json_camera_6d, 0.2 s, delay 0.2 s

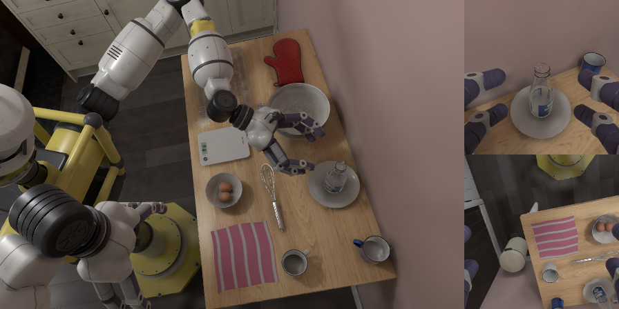R -215 244 768, 15 44 89, 4 -90 44, 202, tips 29 -117 235, 29 116 235, -29 116 235, -29 -116 235. L 265 -11 1096, 89 43 15, -35 86 -38, 104, tips 30 65 234, 29 -65 234, -29 -65 234, -29 65 234. Camera 2014, -14 -44 -89
{"right": {"position": [-0.215, 0.244, 0.768], "rotation": [-0.989, 0.031, 0.146, 0.036, -0.899, 0.437], "gripper": 0.202, "thumb": [0.029, -0.117, 0.235], "index": [0.029, 0.116, 0.235], "middle": [-0.029, 0.116, 0.235], "ring": [-0.029, -0.116, 0.235]}, "left": {"position": [0.265, -0.011, 1.096], "rotation": [0.295, -0.279, -0.914, -0.353, 0.857, -0.376], "gripper": 0.104, "thumb": [0.030, 0.065, 0.234], "index": [0.029, -0.065, 0.234], "middle": [-0.029, -0.065, 0.234], "ring": [-0.029, 0.065, 0.234]}}

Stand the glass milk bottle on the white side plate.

{"done": true}
